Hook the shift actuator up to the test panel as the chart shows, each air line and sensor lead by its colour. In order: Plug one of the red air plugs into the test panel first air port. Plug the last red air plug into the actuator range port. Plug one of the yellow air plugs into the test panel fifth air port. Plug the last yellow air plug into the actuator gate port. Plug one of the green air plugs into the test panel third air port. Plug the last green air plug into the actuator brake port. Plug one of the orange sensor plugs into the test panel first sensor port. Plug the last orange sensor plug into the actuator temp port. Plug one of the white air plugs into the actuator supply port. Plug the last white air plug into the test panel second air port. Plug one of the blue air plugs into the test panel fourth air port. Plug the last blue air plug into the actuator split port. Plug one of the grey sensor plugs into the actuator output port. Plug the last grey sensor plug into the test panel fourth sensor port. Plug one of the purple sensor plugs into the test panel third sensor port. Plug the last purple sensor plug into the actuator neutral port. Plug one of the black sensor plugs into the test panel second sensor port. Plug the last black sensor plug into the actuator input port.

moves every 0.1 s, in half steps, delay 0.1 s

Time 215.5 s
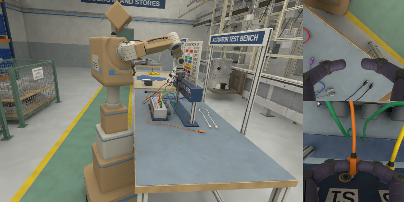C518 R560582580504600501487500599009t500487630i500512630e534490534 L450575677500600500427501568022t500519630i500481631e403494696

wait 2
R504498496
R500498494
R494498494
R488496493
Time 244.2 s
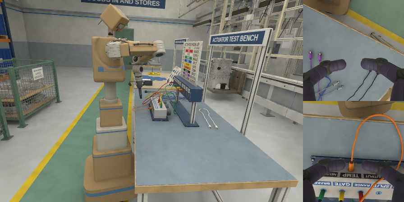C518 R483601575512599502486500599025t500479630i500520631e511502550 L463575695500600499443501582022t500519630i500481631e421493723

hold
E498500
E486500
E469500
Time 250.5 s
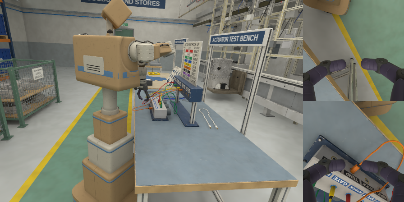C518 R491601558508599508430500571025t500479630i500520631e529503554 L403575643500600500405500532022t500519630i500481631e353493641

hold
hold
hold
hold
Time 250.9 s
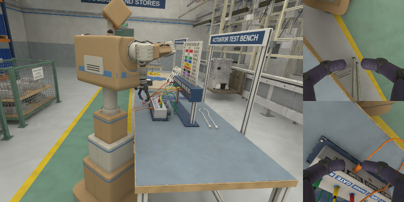C518 R491601558509599508431500572025t500479630i500520631e529503554 L405575643500600500406501534022t500519630i500481631e354493642

R523516470502508501500
R543532440504518501500
R556542419506526502500
R565546410508532503500
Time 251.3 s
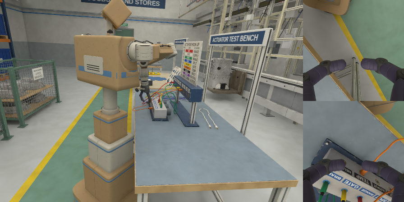C518 R495604553509599509436499576025t500479630i500520631e533506551 L405575644500600500406501534022t500519630i500481631e354493642

R572542410508536503500
R581538409508542503500e603558367
R584526418509544503500e606540318
R584516423509544503500
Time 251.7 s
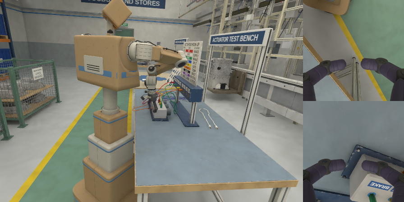C518 R511614534509599512458493591024t500479630i500520631e551519532 L405575644501600500406501534022t500519630i500481631e354493642

R589508428509544503500
R591502433511546506500
R597496437513550506500e472470259
R603492437515554507500e443466302
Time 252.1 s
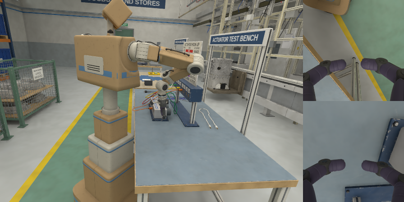C518 R530617519511598514491487599024t500479630i500520631e563519482 L405575643500600500406501534022t500519630i500481631e354493642

R609488439515554507500e437462353
R609486443514556509500e441468396
R611484446514556509500e454476430
R614482447516558509500e463480452
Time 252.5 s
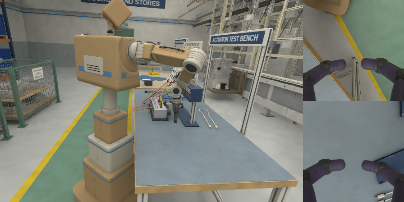C518 R552615506512597519530478593024t500479630i500520631e551512449 L405575643500600500406500534022t500519630i500481631e354493642

R612480453514556509500e477488474
R614478462513554511500
R615480477513552511500
R618484493513552511500
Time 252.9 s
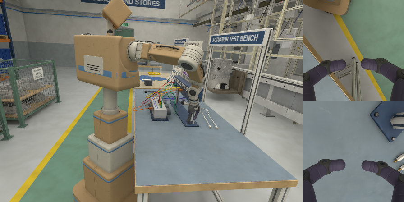C518 R580611495513596525570473566024t500479630i500520631e546509443 L405575643500600500406500534022t500519630i500481631e354493642

R616494517513550511500
R608506544511548510500
R595518569511546510500
R581526588510542509500
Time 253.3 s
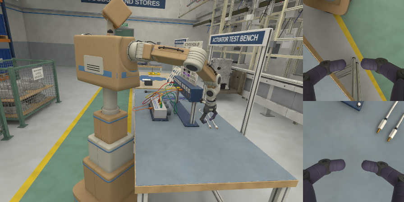C518 R602611499514595529589475538024t500479630i500520631e554511454 L405575643500600500406500534022t500519630i500481631e354493642

R557532597508536507500
R532538601508532507500
R514540593507526504500
R503534579505520504500
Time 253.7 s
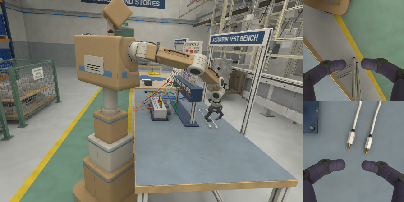C518 R616619521515593532598482508024t500479630i500520631e562522481 L405575643500600500406500534022t500519630i500481631e354493642

R500522552502512501500
R497508522
R496500505501502498500
hold
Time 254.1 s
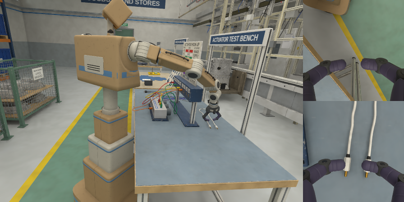C518 R617623530516593532599483500024t500479630i500520631e562526487 L405575643500600500406500534022t500519630i500481631e354493642

Rt500501500i500499500
R495510496500504500500t500501499i500497499
R492528493500508500500t500504498i500493497
R490540492498510499500t500501500i500497499
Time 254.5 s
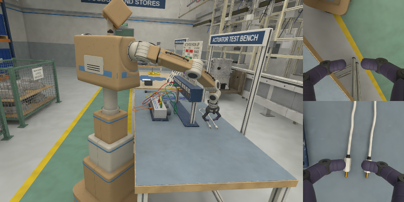C518 R616625530517593533599483498022t500480630i500519630e562528488 L405575643500600500406500534022t500519630i500481631e354493642

R493540496499510497500t500504499i500495498
R497532497501508498500t500500501i500502501
R499526497i500502502
R496516499i500503502
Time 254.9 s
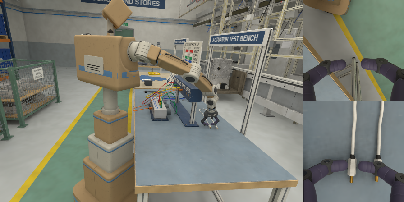C518 R616633529519593531598483492015t500483629i500515629e560533490 L405575643500600500406500534022t500519630i500481631e354493642

hold
Rt500498502
hold
Rt500499503i500499500
Rt500503502i500495500
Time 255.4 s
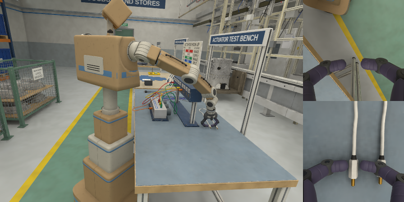C518 R616635529519593531598483491017t500484628i500517631e559535492 L405575643500600500406500534022t500519630i500481631e354493642

Rt500503502
Rt500503502i500495500
Rt500497502i500499500
Rt500500499i500495497
hold
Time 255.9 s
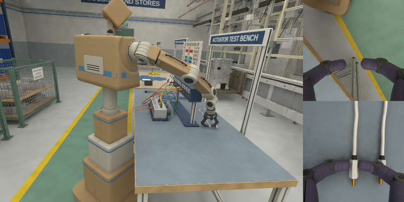C518 R616635529519593531598482491011t500486629i500513631e559535492 L405575643500600500406500534022t500519630i500481631e354493642

Rt500502500i500495498
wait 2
R499500497
Ri500495498
hold
